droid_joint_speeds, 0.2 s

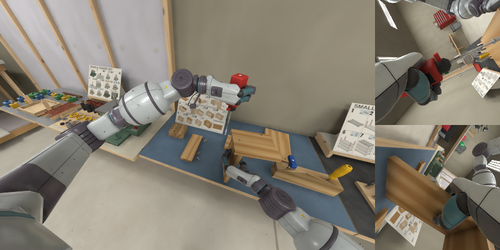R joints 44 47 -51 118 -28 -2 -18, 670 -31 932, 97 26 2, -26 97 1, 11, tips 19 40 153, 29 72 155, 6 71 155. L joints 81 46 -48 113 -52 34 48, 701 -24 1259, 70 -71 -3, 71 70 -9, 0, tips 14 -54 142, 28 -39 132, 8 -43 97. Torso joints 473. Base. Head 22 38. Camera 201 31 1446, 73 29 -62, 37 -93 0

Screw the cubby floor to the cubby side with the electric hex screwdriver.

[-0.01, 0.00, 0.01, 0.00, 0.00, 0.01, 0.00, 1.00, 0.000, 0.000, 0.000, 0.001, 0.005, 0.003, 0.000, 0.000, 0.000, 0.20, -0.23, -0.26, -0.14, -0.21, -0.12, 0.18, 1.00, 0.000, 0.000, 0.000, 0.000, 0.000, 0.000, 0.000, 0.000, 0.000, 0.000, 0.000, 0.000, 0.00, 0.00, 0.00]
